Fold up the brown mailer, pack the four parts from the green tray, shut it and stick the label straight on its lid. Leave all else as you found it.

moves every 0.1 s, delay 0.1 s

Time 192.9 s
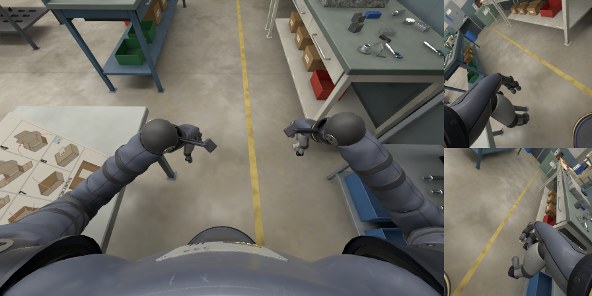C558 R565628328500600493500507600026t516519607i516575608m506544575r490540566l479539559e619609254 L480628322498600493479493402057t515489624i524418625m506417625r490460566l479461559e412618272 E500559

B567496443
B564496446
B561496447
B558496450
B554497454
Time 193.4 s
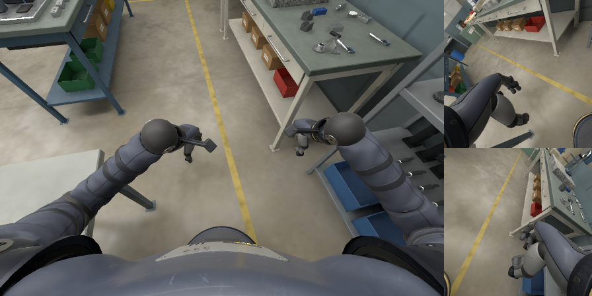C558 R565628328500600493500507600026t516519607i516575608m506544575r490540566l479539559e618609254 L480628322498600493479493402057t515489624i524418625m506417625r490460566l479461559e411618272 E500559

B549497458
B545497462
B541498467
B536498473
B530499476
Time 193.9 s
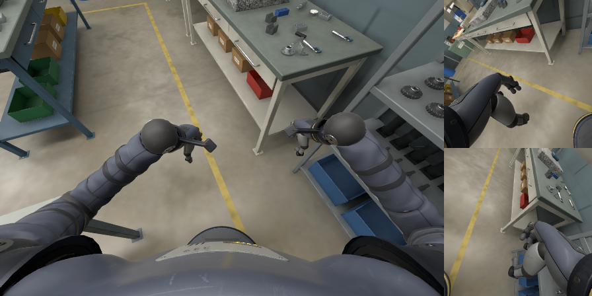C558 R565628328500600493500507600026t516519607i516575608m506544575r490540566l479539559e618609254 L480628321498600493479493402057t515489624i524418625m506417625r490460566l479461559e411617272 E500559

R499499499 B524499482
L499499498 B519499487
R499499499 B514499491
B508499495
hold
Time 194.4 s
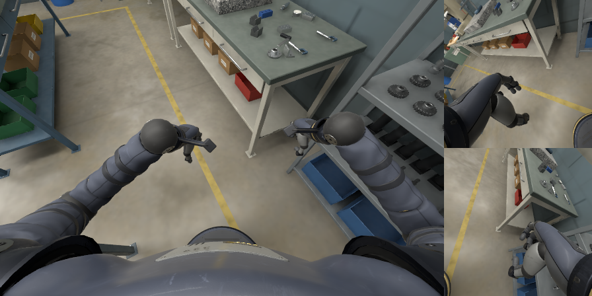C558 R565628328500600493500507600026t516519607i516575608m506544575r490540566l479539559e618609254 L480628321498600493479493402057t515489624i524418625m506417625r490460566l479461559e411617272 E500559

B502499501
B506499504
B510499508
B514499515
B518500520
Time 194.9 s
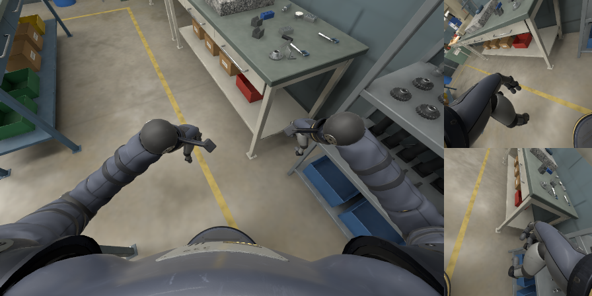C558 R565628328500600494500506600026t516519607i516575608m506544575r490540566l479539559e618609255 L480628322498600493479493402057t515489624i524418625m506417625r490460566l479461559e411618273 E500559

R499500500 L499500500500499500500 B522500526
B526500530
R499500501 B529501535
L500501501 B533501541
B536502543
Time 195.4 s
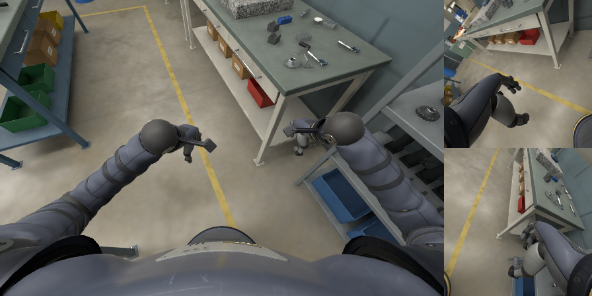C558 R564628328500600494500506600026t516519607i516575608m506544575r490540566l479539559e618609255 L479628322498600493480493402057t515489624i524418625m506417625r490460566l479461559e411618273 E500559

B540502546
B543503548
B546503550
B550504551
B553504552
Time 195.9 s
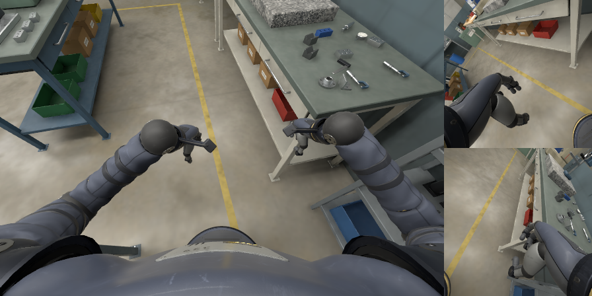C558 R564628328500600493500507600026t516519607i516575608m506544575r490540566l479539559e618609255 L479628322498600493480493402057t515489624i524418625m506417625r490460566l479461559e411618273 E500559

B555504553
B557504554
R499500500 L499500500 B560505556
B563505558
B565505557
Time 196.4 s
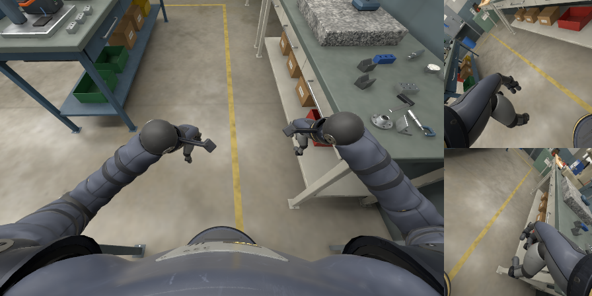C558 R564628328500600493500507600026t516519607i516575608m506544575r490540566l479539559e617609255 L479628322498600493480493402057t515489624i524418625m506417625r490460566l479461559e411618273 E500559

B566505558
B568505560
B570505561
B571505562
B572506564
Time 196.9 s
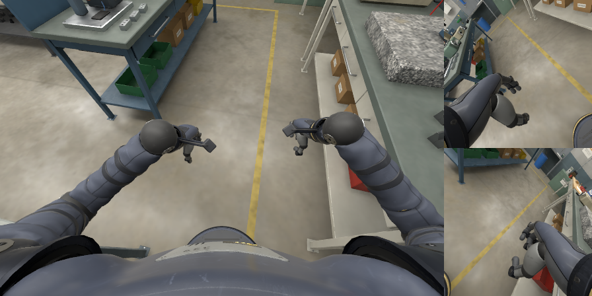C558 R564628328500600493500507600026t516519607i516575608m506544575r490540566l479539559e617609255 L479628322498600493480493402057t515489624i524418625m506417625r490460566l479461559e411618272 E500559

B573506565
B574505564
B574505564
B575506567
B575506568
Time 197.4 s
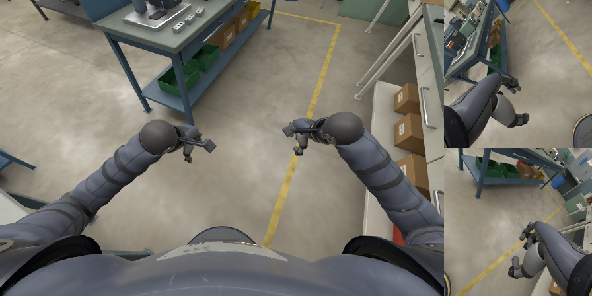C558 R564628328500600493500507600026t516519607i516575608m506544575r490540566l479539559e617609255 L479628322498600493480493402057t515489624i524418625m506417625r490460566l479461559e410618272 E500559

B574506565
B574505564
B574505563
B573505564
B572505563
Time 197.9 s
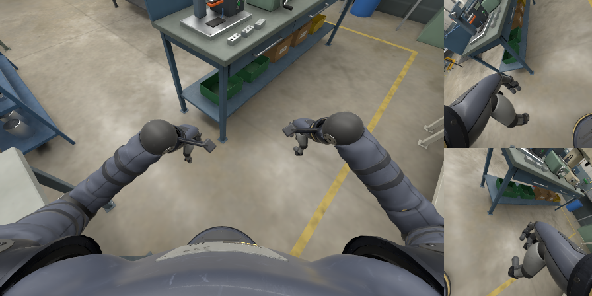C558 R564628328500600493500507600026t516519607i516575608m506544575r490540566l479539559e617609255 L479628322498600493480493402057t515489624i524418625m506417625r490460566l479461559e410618272 E500559

B572504561
B570504560
B569504560
B567504558
B565504556
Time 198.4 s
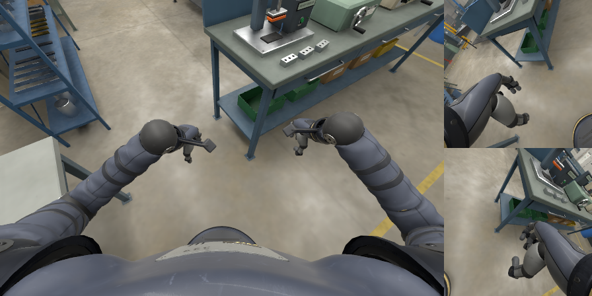C558 R564628328500600493500507600026t516519607i516575608m506544575r490540566l479539559e617609255 L479628321498600493480493402057t515489624i524418625m506417625r490460566l479461559e411618272 E500559

B563503555
B561503552
B559503551
B557503549
B554502546
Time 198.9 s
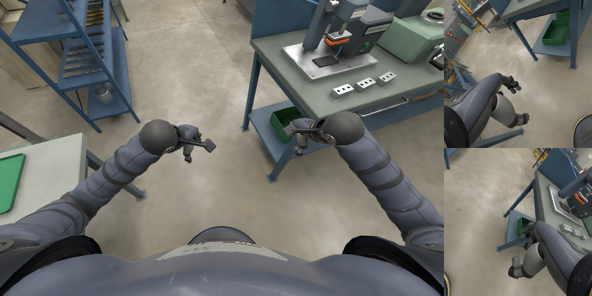C558 R564628328500600493500507600026t516519607i516575608m506544575r490540566l479539559e617609255 L479628321498600493480493402057t515489624i524418625m506417625r490460566l479461559e411618272 E500559

B551502543
B548502542
B545502540
B542501536
B539501532
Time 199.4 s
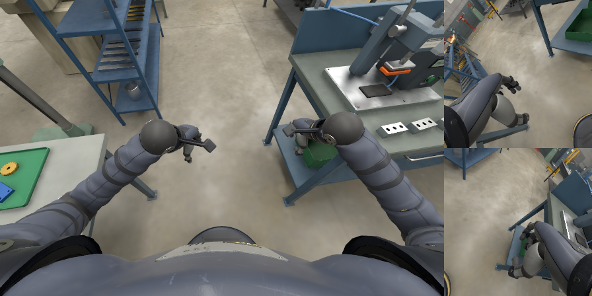C558 R564628328500600493500507600026t516519607i516575608m506544575r490540566l479539559e618609255 L479628321498600493480493402057t515489624i524418625m506417625r490460566l479461559e411618272 E500559

B535501530
B531501528
B528500524
R500499498 B525500520
B521500518
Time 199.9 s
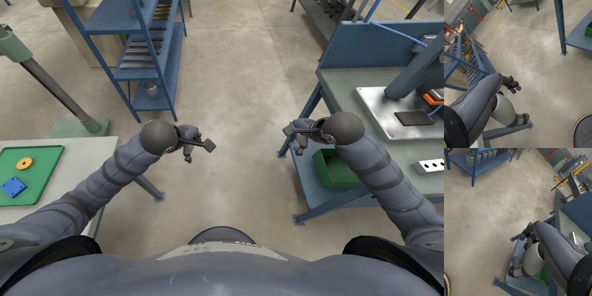C558 R564628328500600493500507600026t516519607i516575608m506544575r490540566l479539559e618609252 L479628321498600493480493402057t515489624i524418625m506417625r490460566l479461559e411618271 E500559

R501500499 L501500499 B517500516
L501499499 B514500513
B510500510
B505500507
hold
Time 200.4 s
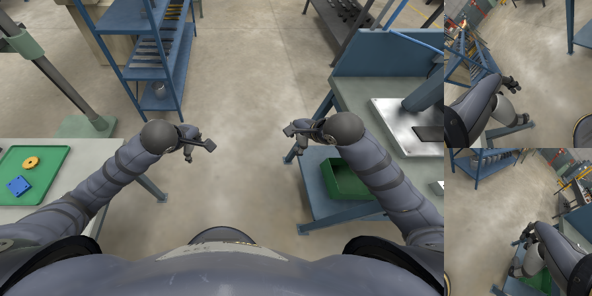C558 R565628328500600493500507600026t516519607i516575608m506544575r490540566l479539559e618609254 L480628321498600493480493402057t515489624i524418625m506417625r490460566l479461559e411618272 E500559

hold
hold
hold
R500500501
hold
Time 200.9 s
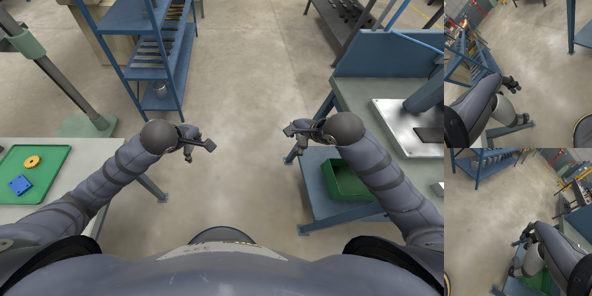C558 R565628328500600493500507600026t516519607i516575608m506544575r490540566l479539559e618609254 L480628322498600493480493402057t515489624i524418625m506417625r490460566l479461559e411618272 E500559

hold
hold
B501500502
B503500508
B507500516
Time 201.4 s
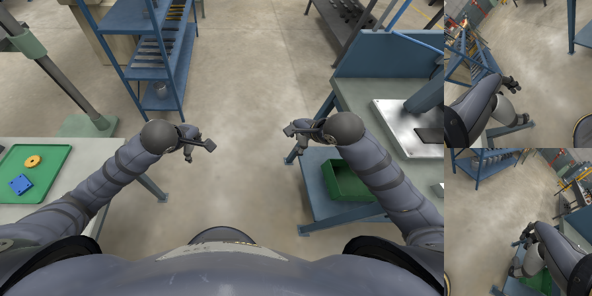C558 R565628328500600494500506600026t516519607i516575608m506544575r490540566l479539559e618609255 L480628322498600493480493402057t515489624i524418625m506417625r490460566l479461559e411618273 E500559

B511500524
B514500531
B516501539
R499500501 L499500500 B519501546
B522501551
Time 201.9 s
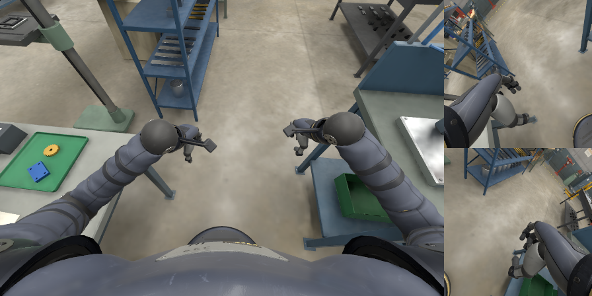C558 R564628328500600493500507600026t516519607i516575608m506544575r490540566l479539559e618609255 L479628322498600493480493402057t515489624i524418625m506417625r490460566l479461559e411618273 E500559

B525501557
R499500501 B527501563
B529502568
L499500500 B531502573
B533502576
